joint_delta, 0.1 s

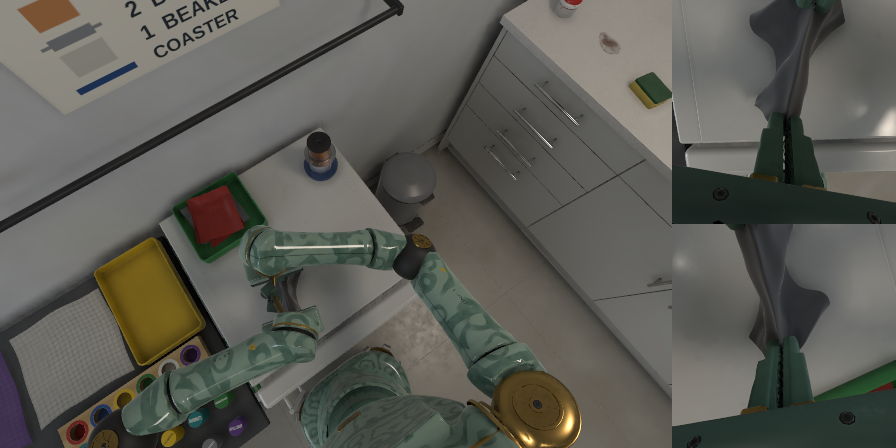R joints 69 13 -59 87 116 -137 -50, 490 -45 983, -3 7 -100, 27 96 6, 2. L joints 89 11 -91 111 107 -114 122, 390 -17 986, 22 0 -98, -27 -96 -6, 4. Torso joints 353. Base. Camera 307 -72 1795, 25 -18 -95, -58 -82 0

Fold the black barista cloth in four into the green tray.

R500510510508486523532498 L504510507496510487428496 B500500500
